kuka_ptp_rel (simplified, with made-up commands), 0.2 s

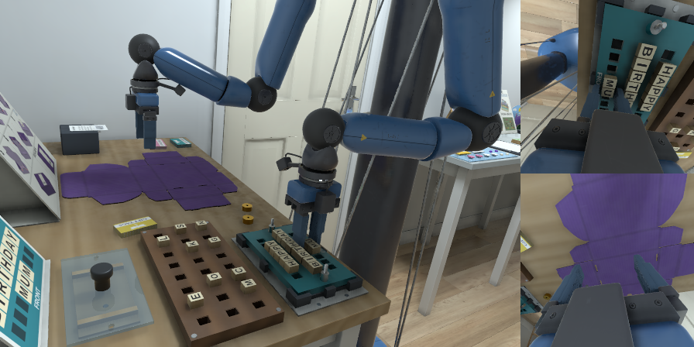R joints 10 9 104 0 -113 -10, 475 -283 111, 0 0 -100, 0 -100 0, 94. L joints -14 -28 122 0 -94 105, 256 172 17, 0 0 -100, 100 2 0, 29. Torso joints 790. Base. Camera 663 676 369, -47 -82 -33, -88 46 9

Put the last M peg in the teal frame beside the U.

R: PTP_REL {A1 -0.01, A2 0.02, A3 -0.06, A4 0.00, A5 0.03, A6 0.01}
L: PTP_REL {A1 0.02, A2 0.00, A3 1.01, A4 0.00, A5 -1.02, A6 -0.02}
L: GRIP(34.0)
